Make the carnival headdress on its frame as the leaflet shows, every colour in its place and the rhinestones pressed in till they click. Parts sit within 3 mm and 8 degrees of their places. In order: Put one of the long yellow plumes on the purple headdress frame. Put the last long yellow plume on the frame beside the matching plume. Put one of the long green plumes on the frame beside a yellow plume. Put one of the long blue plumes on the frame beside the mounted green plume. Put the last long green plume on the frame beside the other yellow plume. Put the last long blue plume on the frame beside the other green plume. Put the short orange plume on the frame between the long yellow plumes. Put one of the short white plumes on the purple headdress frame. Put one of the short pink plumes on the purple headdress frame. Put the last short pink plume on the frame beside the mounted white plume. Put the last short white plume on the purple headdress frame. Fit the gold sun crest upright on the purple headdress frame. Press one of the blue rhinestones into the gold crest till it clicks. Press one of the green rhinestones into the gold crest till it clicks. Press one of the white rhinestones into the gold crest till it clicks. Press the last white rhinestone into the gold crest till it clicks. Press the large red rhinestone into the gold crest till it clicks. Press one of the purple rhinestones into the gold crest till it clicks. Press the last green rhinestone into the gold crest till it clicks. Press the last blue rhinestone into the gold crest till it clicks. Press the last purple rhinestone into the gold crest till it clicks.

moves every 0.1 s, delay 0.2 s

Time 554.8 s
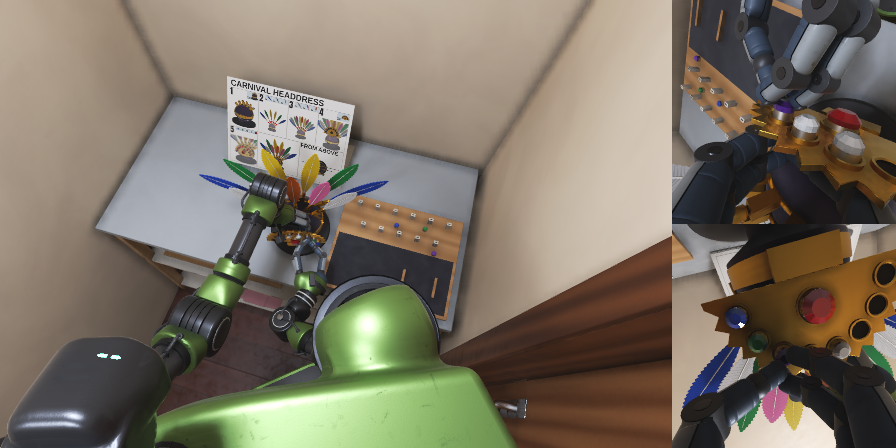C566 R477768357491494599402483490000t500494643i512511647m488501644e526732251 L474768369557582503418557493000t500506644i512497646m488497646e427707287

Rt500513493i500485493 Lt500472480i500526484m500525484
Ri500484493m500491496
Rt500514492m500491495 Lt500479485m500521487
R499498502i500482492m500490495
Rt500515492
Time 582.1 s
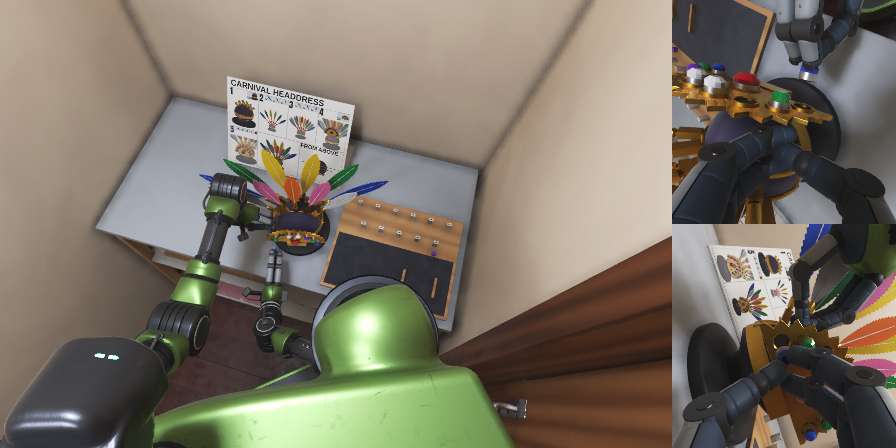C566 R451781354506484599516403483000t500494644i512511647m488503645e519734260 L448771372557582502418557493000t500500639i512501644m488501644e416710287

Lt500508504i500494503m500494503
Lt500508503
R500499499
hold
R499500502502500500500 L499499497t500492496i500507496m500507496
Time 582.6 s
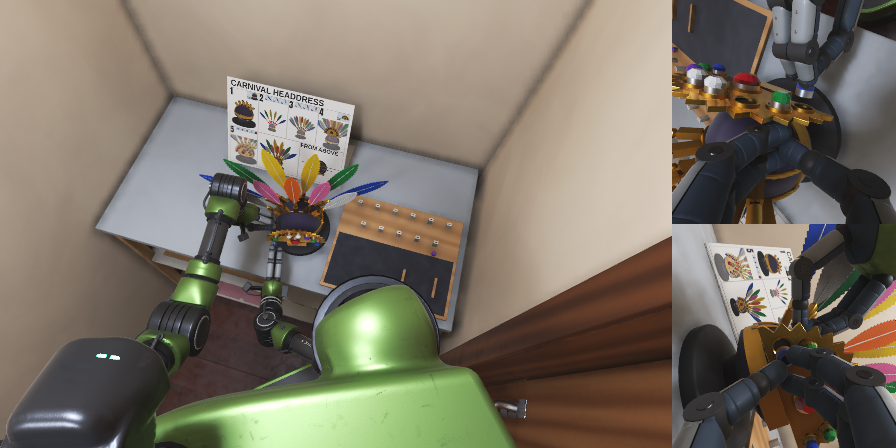C566 R452781356506484599516403484000t500494644i512511647m488503645e518734260 L448771372557582502418557493000t500507642i512496647m488496647e416710287

R498500505504500500500 L498498494501500499500t500478489i500518490m500518490
R498500506505500500500 L498498493t500471481i500524484m500524484
R499500505 L498499494t500479487i500518489m500518489
Lt500489493i500512493m500512493
R500499501 Lt500495497i500507497m500506497
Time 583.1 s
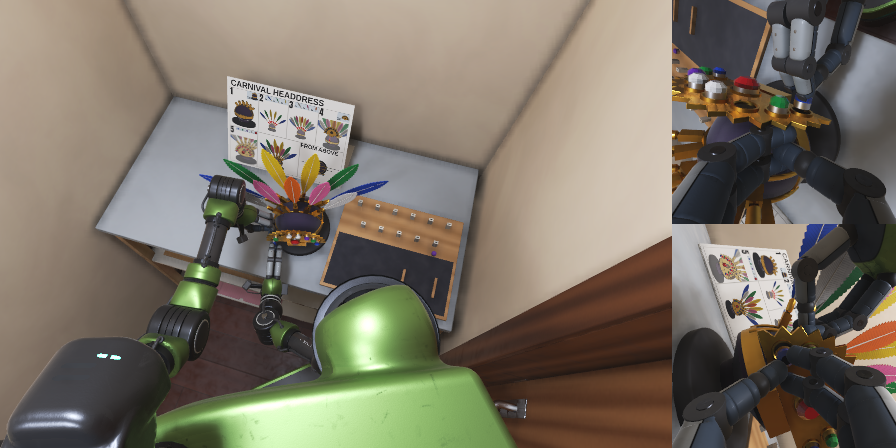C566 R451781358506480598516404479000t500494644i512511647m488503645e517734261 L448771371558582503419558494000t500499638i512501643m488502643e416712285

R500499500 Lt500500501i500502500m500502500
Lt500506503i500497502m500497502
Lt500509504i500495503m500494503
Li500495502
hold
Rt500508496i500489496m500496498
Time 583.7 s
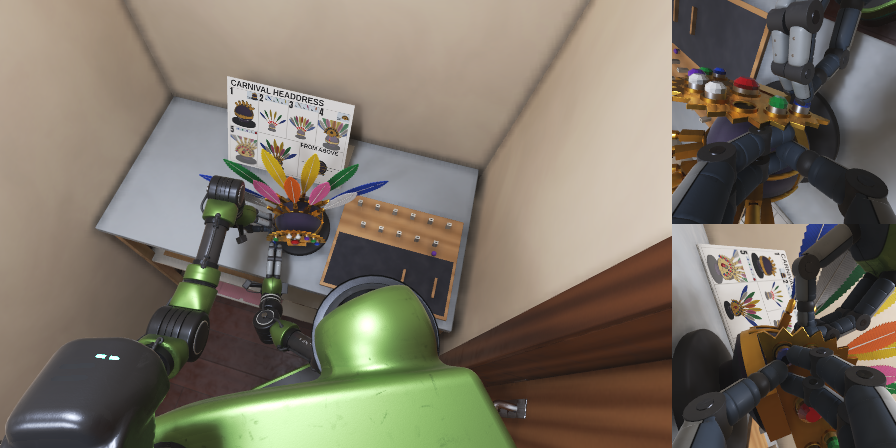C566 R451781359506480598516404479000t500494644i512511647m488503645e516734261 L448771371558582503419558494000t500504640i512499645m488498646e415712285

R500499502t500518489i500481491m500489494 L501500497t500499499i500499500m500502499
R500500503501500500500t500528481i500472485m500480488 L501500496t500485492i500510494m500513493
R500500504502500500500t500528480i500470484m500480488 L500500495t500474483i500520487m500523486
R501500505 L500500494t500475483i500521486m500522486
Ri500469483 Lt500485491i500516491m500515492
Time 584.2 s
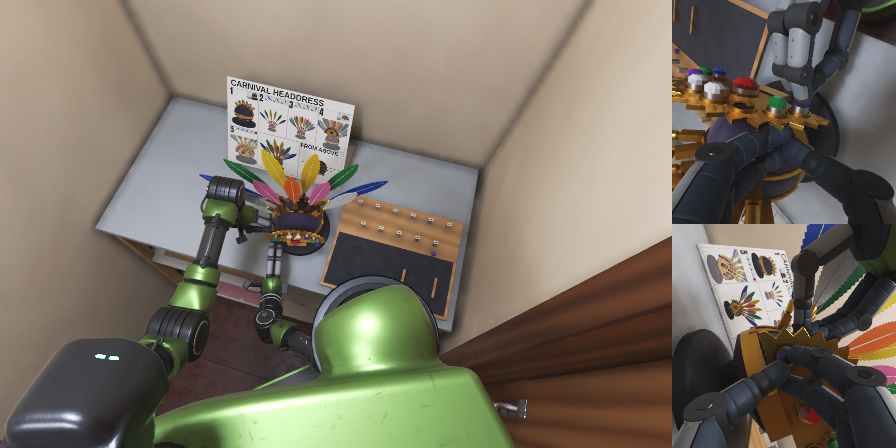C566 R451782359505479598516404478000t500496643i512512648m488500643e515734261 L448771370558582504419558494000t500504640i512499645m488499645e415713284

R501499504500501500500 L499500495499500500500t500493496i500511495m500509496
Lt500499500i500506498m500504499
Lt500504502i500501500m500499501
Lt500509504i500497502m500495503
Lt500509504i500496502m500494503
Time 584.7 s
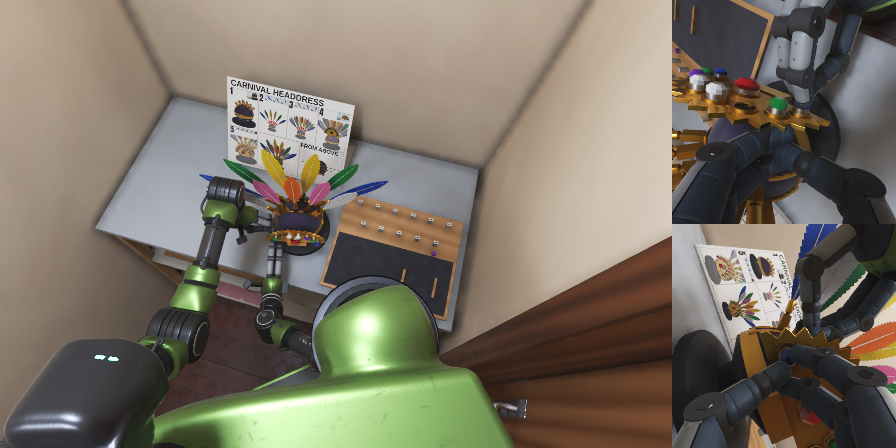C566 R451782360505478597516404477000t500497642i512513648m488499642e515734262 L448771370558581504419558493000t500501638i512499645m488501644e415713284

R501498506 L500501492
R501499509 L500501490
R501499511 L501502488t500499500i500501499m500501499
R502499513 L501502486t500484492i500512493m500513493
Lt500473483i500522486m500523486
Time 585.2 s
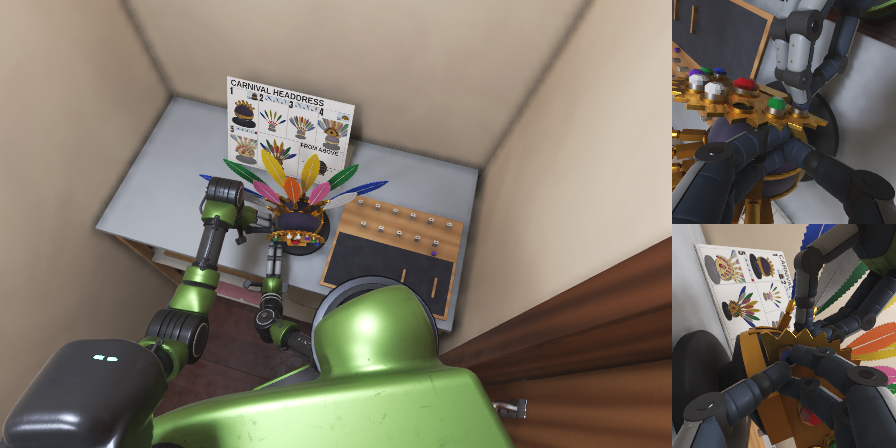C566 R451782360505477597516404477000t500498642i512514647m488499642e515734262 L447771370558581505419558493000t500509642i512496647m488495647e415714283

R502498512 L501502486t500475483i500524485m500522486
R502498512 Lt500486491i500519488m500515491
L500503486t500494497i500514492m500509495
R502497508 L500503489t500499500i500509495m500504498
R501497503 L500502494t500505502i500504498m500499501
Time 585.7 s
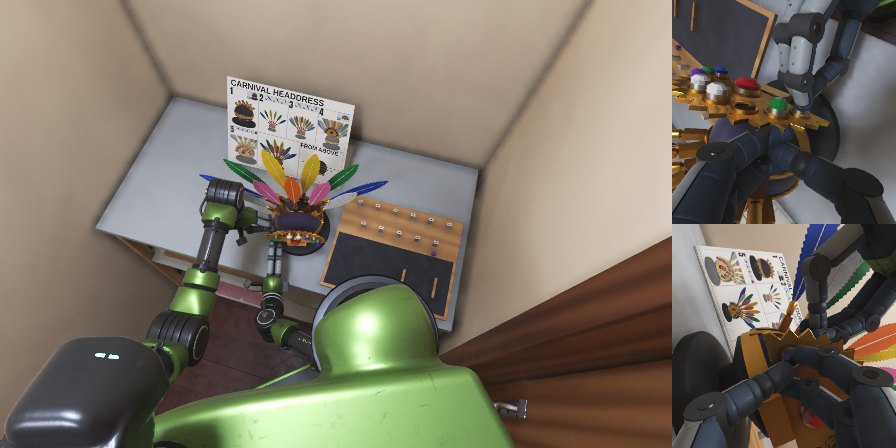C566 R451782360504477597516404476000t500499640i512516647m488499642e514735262 L448770370558581506419558493000t500498637i512498646m488502643e415714282

R501497500 L501502497t500510504i500499500m500495503
R501498498 L501501500t500511504m500494503
R501498498 L501501500i500499501
Li500499501
L500500499t500500501i500501499m500501499
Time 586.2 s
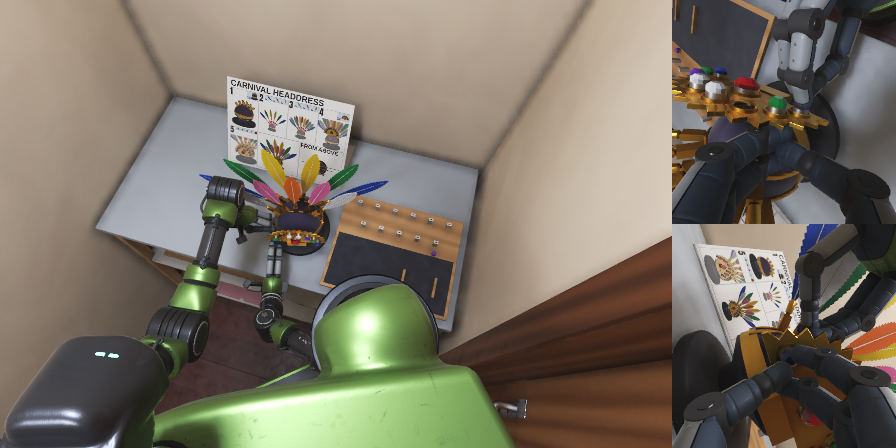C566 R451782360506478597516404477000t500498642i512514647m488498642e515734262 L448771370558581503419558493000t500507641i512497646m488496647e415712284

Lt500485493i500512494m500513494
Lt500473484i500521487m500523487
Ri500469484m500485491 Lt500475483i500522486m500522486
Rt500519487i500474487m500491494 Lt500485491i500516491m500514492
R501499498t500501498i500489495m500506501 Lt500493496i500510495m500508496
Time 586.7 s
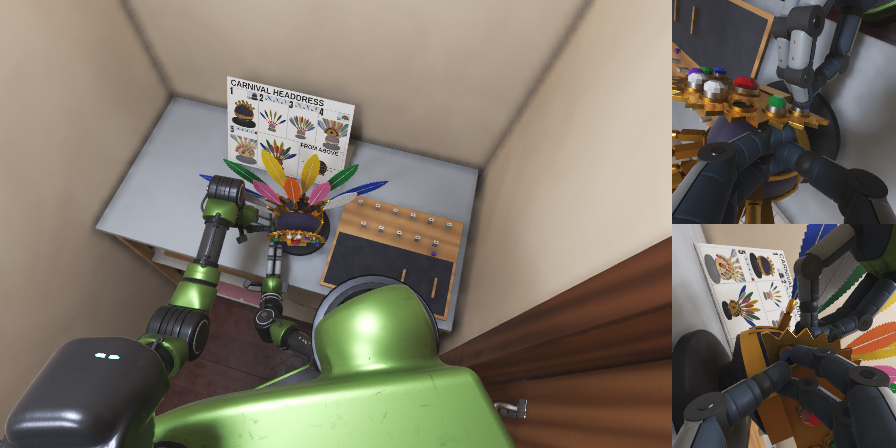C566 R451782360506478597516404477000t500498642i512514647m488498642e515734262 L448771371558581503419558493000t500500638i512500644m488501644e415712285

R500499497t500485503i500503499m500519504 Lt500498499i500505498m500503499
R500499497t500482503i500507499m500520504 Lt500504502i500501500m500499501
R500499494499500500500i500509500 Lt500509504i500496502m500494503
R500498491498500500500t500492502 Li500496502
R499499485i500502501 Lt500507503i500496502m500495502
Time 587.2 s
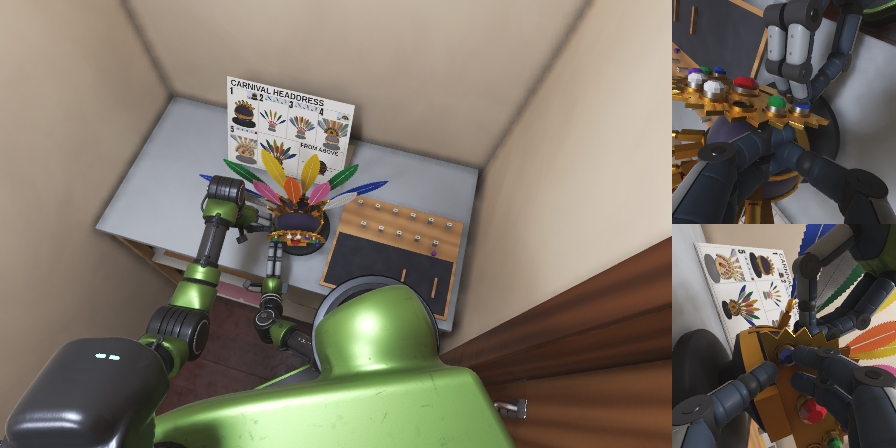C566 R451782359506478597516404478019t500481645i512518646m488517646e515734262 L448771371558582503419558493000t500503639i512500645m488500645e415712285

R499499480
R510501481499502505500i500499500 Lt500501500i500499500m500502499
R526502487497506511500 Lt500485492i500511494m500513493
R548504493494512518500 Lt500474484i500520487m500522486
R564505497491519524500 Lt500475483i500522486m500521486
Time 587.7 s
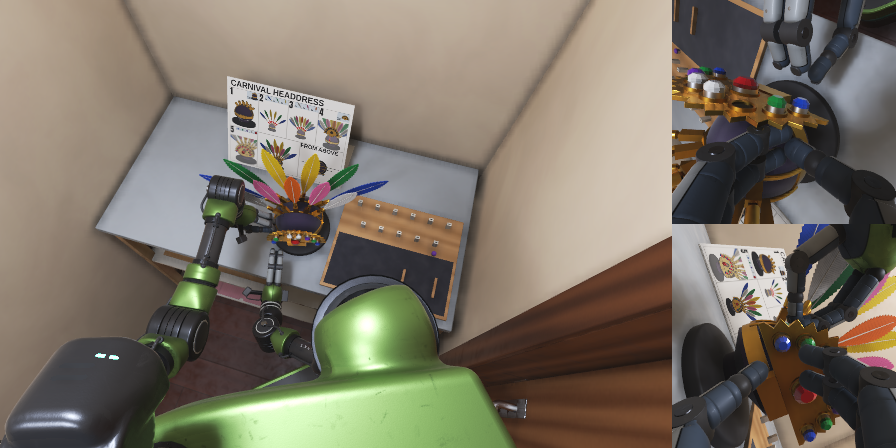C566 R455782353509482598521404480025t500478646i512520647m488520646e520734260 L448771371558581503419558493000t500506641i512499645m488499645e415712285

R571506500489524527500 Lt500485491i500515491m500514492
R570505504488527526500 Lt500492496i500510495m500509496
R566505506487529525500 Lt500498499i500505498m500504499
R563503508486530524500 Lt500503502i500500501m500500501
R560503509486530524500 Lt500508504i500496503m500495503
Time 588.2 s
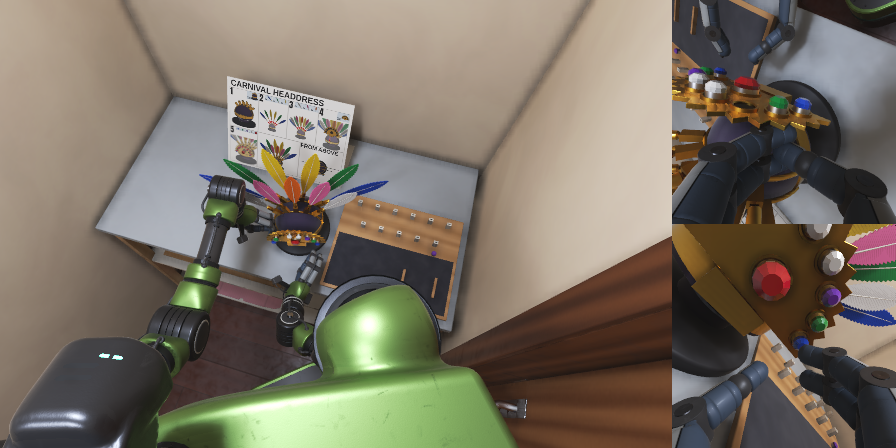C566 R482785353541505591547413483024t500478646i512520647m488520646e528731251 L448771371558582503419558493000t500501638i512501644m488501644e415712285

R558502510486531523500 Lt500508503i500495502m500495502
R556502511487531523500
R554501511488531524500 Lt500506502
R554501511489530525500 Lt500501500i500499500m500501499
R554501511489530525500 Lt500485493i500511494m500513493
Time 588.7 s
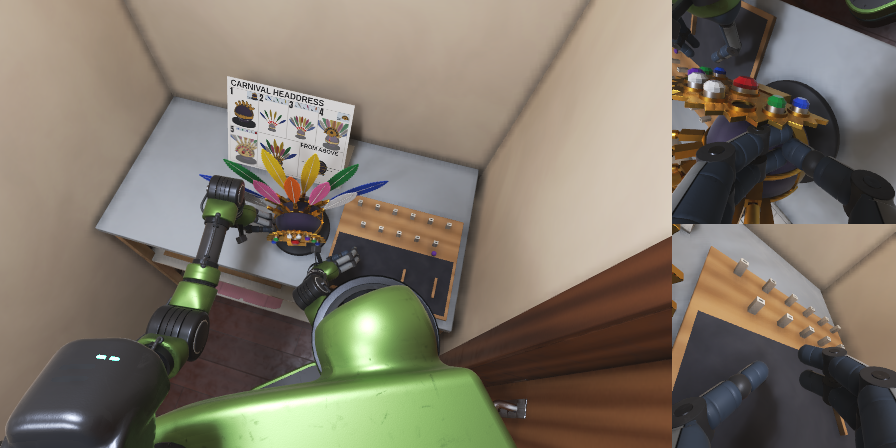C566 R512788358570546555567432471024t500478646i512520647m488520646e516732243 L448771371558582503419558493000t500509642i512497646m488496647e415712285

R554501511491530526500 Lt500474484i500521487m500522487
R554500510492530527500 Lt500475484i500522487m500521487
R555500508494529528500 Lt500485491i500515491m500514492
R557499507495529529500 Lt500492496i500509495m500509496
R560500505496529529500 Lt500498499i500504498m500504499
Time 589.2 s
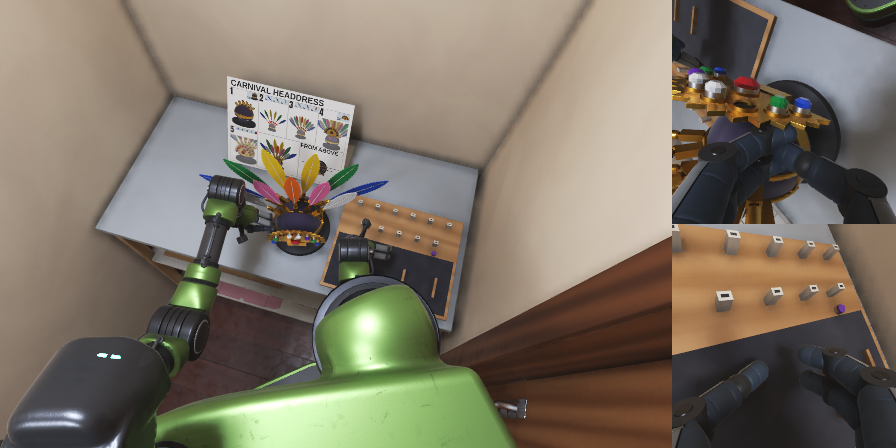C566 R534789361563576519572453449024t500478646i512520647m488520646e507734253 L448771371558582503419558493000t500500637i512502644m488502643e415712285

R562500504497529530500 Lt500503502i500500501m500499501
R562500501499527529500 Lt500509504i500495503m500495503
R560499499500525526500 Lt500509504m500494503
R553499496500520522500 Lm500495502
R544500495500516517500 Lm500497501
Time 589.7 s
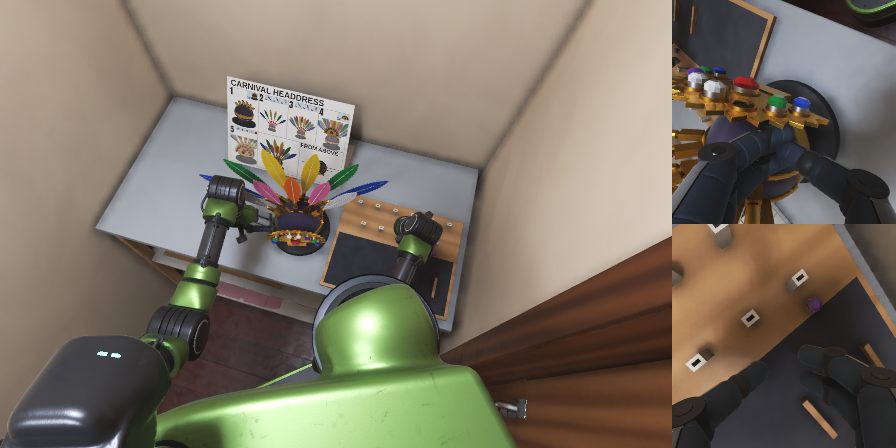C566 R562791363521598494557483420024t500478646i512520647m488520646e514734278 L448771371558582503419558493000t500505640i512499646m488498646e415712285

R528506495500509510500 Lt500492496i500506497m500507496
R512513497 Lt500478488i500516491m500518490
R501513498 Lt500471480i500523484m500524484
Lt500480487i500518488m500518489
R499502499 Lt500489494i500512493m500511494
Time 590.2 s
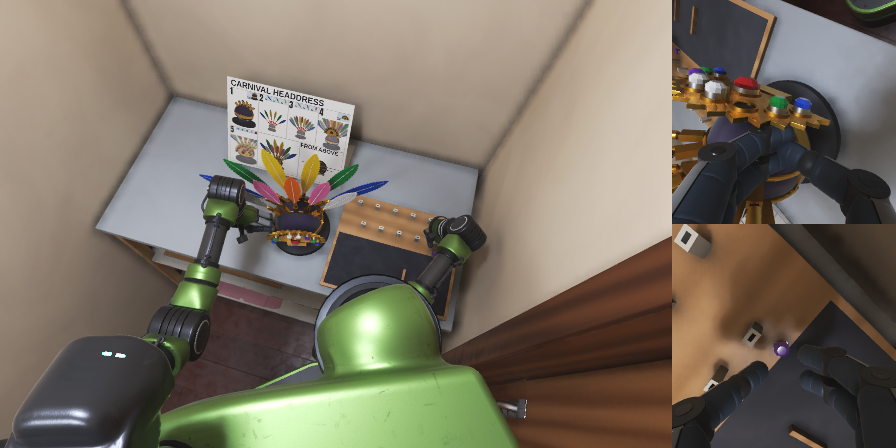C566 R574794362504600492547492412024t500478646i512520647m488520646e523732285 L448771371558582503419558493000t500501639i512500645m488501644e415712285

Lt500496498i500506497m500506497
Lt500501501i500502500m500501500
Rt500503500i500498500m500498500 Lt500507503i500497502m500497502
R499503498t500506500i500495500m500496500 Lt500510504i500494503m500494503
R498508498m500496500
R498510498t500506500i500495500m500495500 Lm500495502
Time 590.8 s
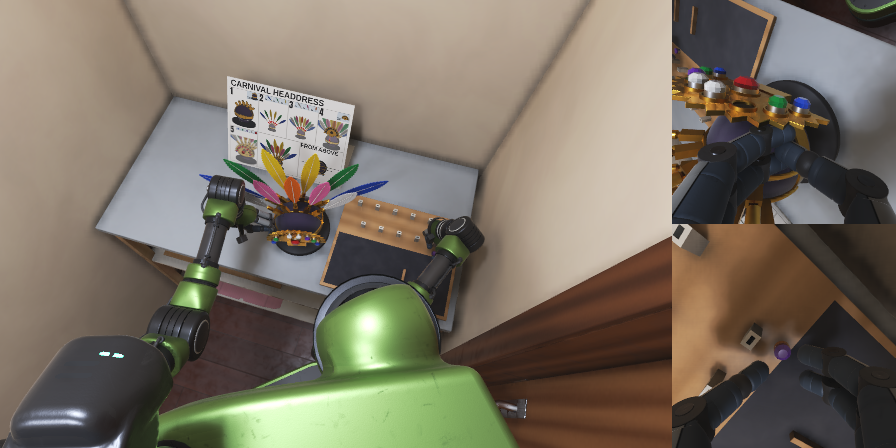C566 R574795362504600492547491412022t500480646i512519647m488519646e523732285 L448771371558582503419558493000t500502639i512500645m488500645e415712285

R499507499t500506500i500495500m500495500
Rt500506500i500495500m500495500 Lt500492497i500506497m500507497
Rt500506500i500495500m500495500 Lt500478488i500517490m500518490
Rt500506500i500495500m500495500 Lt500471481i500524484m500524484
Rt500501500i500500499m500495500 Lt500480487i500519488m500518488
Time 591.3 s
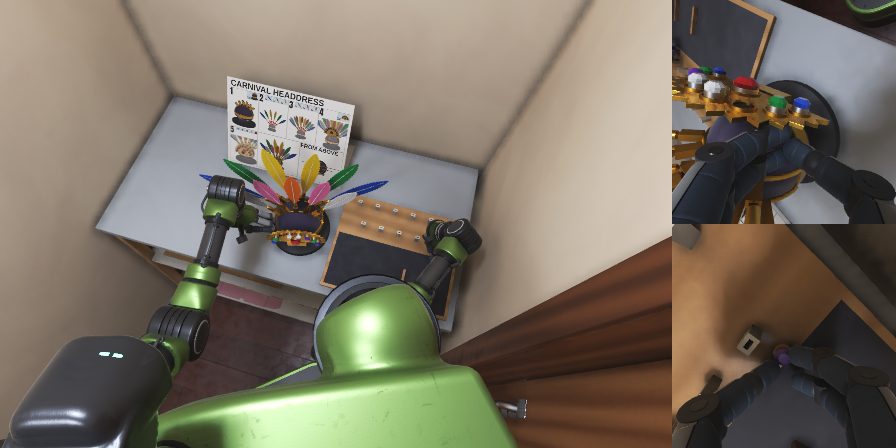C566 R573799362504600492547491412006t500489646i512512647m488512646e523732285 L448771371558582503419558493000t500506641i512498646m488498646e415712285

Ri500500499m500495500 Lt500489494i500512494m500511494
Rt500504499i500497499m500499500 Lt500495498i500507497m500506498
Rt500508497i500493499m500498499 Lt500501500i500502499m500501500
Ri500493498m500499498 Lt500506503i500498502m500497502
Rt500506497m500498498 Lt500509504i500495503m500494503
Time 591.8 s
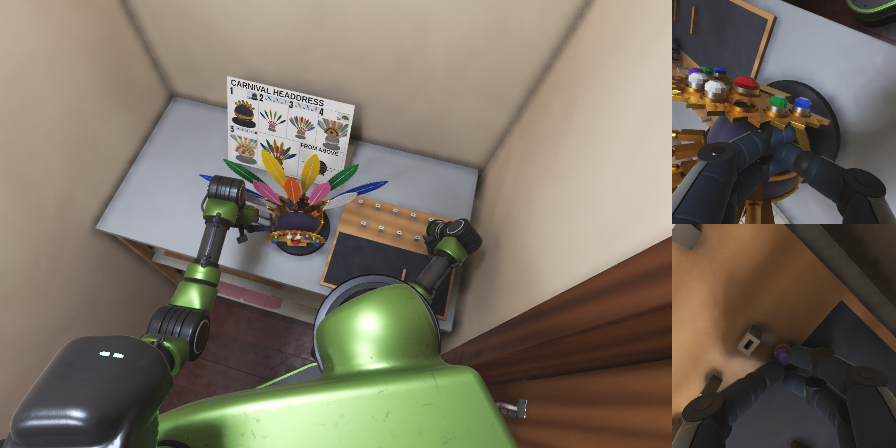C566 R573798362504600492547491412000t500492646i512511647m488506647e523732285 L448771371558582503419558493000t500500638i512500644m488501644e415712285

Rt500505498m500499499 Lt500508504
hold
Lt500505502
Lt500492496i500506496m500507496
Lt500479488i500516490m500518490
